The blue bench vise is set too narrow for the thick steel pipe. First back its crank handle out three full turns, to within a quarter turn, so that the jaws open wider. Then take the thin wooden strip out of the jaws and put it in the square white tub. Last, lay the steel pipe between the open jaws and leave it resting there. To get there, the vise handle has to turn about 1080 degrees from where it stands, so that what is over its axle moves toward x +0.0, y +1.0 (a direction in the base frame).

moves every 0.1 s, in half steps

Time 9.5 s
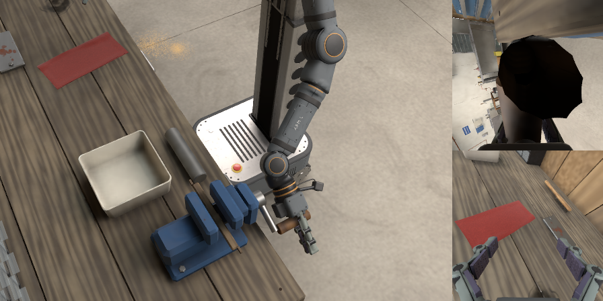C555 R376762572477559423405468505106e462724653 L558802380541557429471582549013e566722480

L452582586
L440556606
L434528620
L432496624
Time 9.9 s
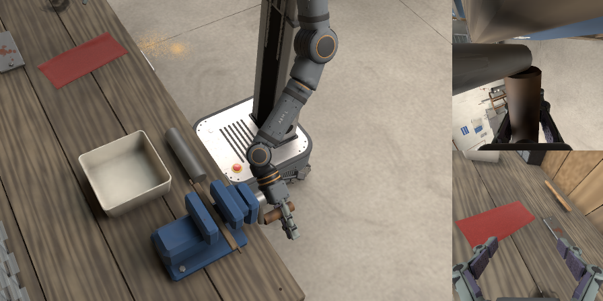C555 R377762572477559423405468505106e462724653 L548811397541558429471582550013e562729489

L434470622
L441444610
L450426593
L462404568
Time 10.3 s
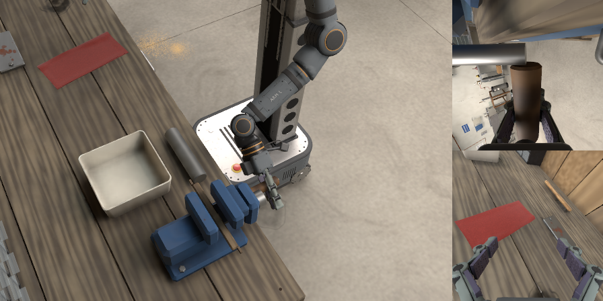C555 R376762572477559423405469505106e462724653 L538803415541558429471582550014e570732500

L477390543
L494380514
L510378488
L527384456
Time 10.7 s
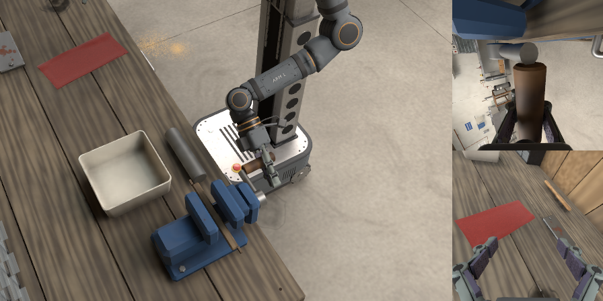C555 R376762573477558422405469505106e462724653 L536783420541557428471582549011e580727498

L542396431
R506496495 L554412411
L561430399503498500500
L564452393
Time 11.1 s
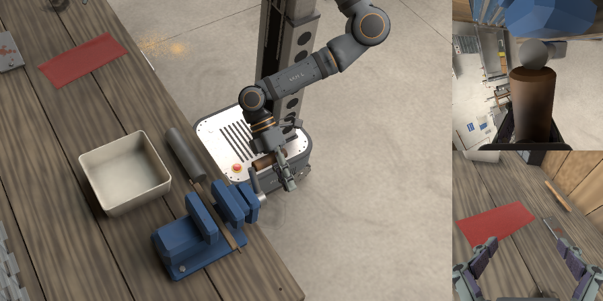C555 R377762572477559422405468505106e462724653 L545769405541557429472582549012e589706479

L567476390
L567506390
R501498499 L567534390
L561564401
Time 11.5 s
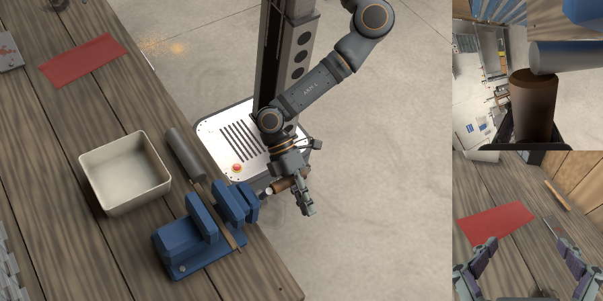C555 R376762573477558422405469505106e462724653 L555770388541558430471581550013e588696471

L552588415
L537608440
L522616468
L506618497
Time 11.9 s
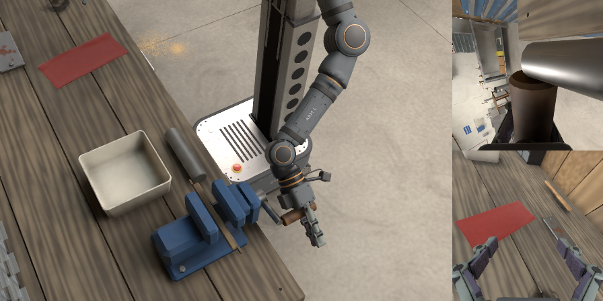C555 R377762572476559423405468505106e462724653 L561788378541558430471582550013e577714477

L491620522
L474612549
L462596571
L448572593
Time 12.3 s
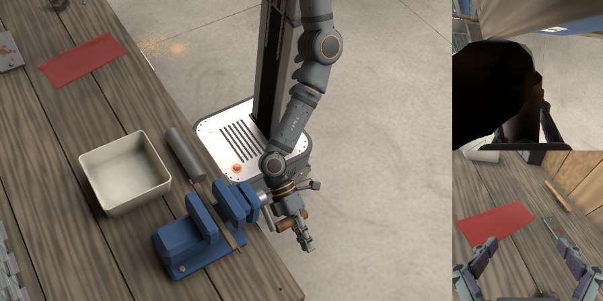C555 R377762571477559423405468505106e462724653 L557807385541558430471581550013e564724483

L437544611
L431512622
L434486625
L438462616
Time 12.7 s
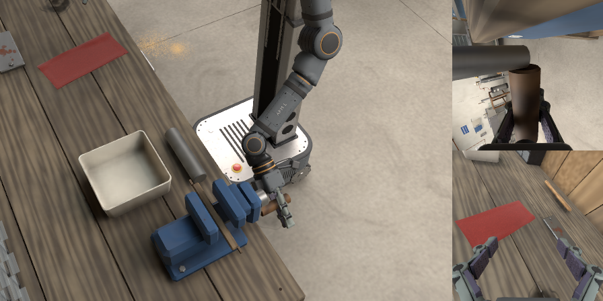C555 R377762572477559422405469505106e462724653 L545810405541558430471581550013e566730494

L446442603
R501498501 L456418582
L467400561
L483384532
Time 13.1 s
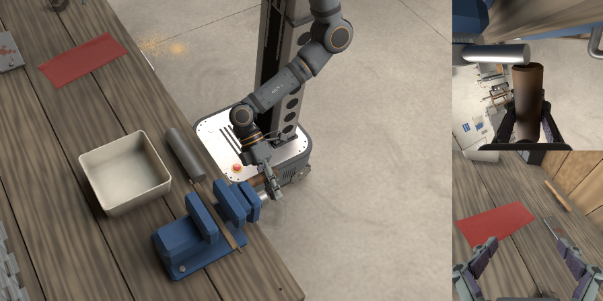C555 R376762572477559423405469505106e462724653 L538797419541558429471582550014e574731502

L498378507
L518378475
L533386447
L546402424
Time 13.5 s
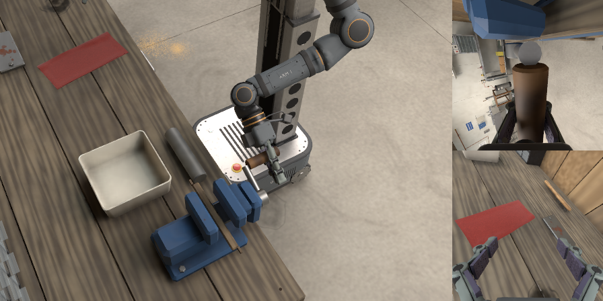C555 R376762573477558422405469505106e462724653 L539777417541557429471582549011e585720492

R504496496 L555418407
L563438397
R503498500 L566458392
L566486392
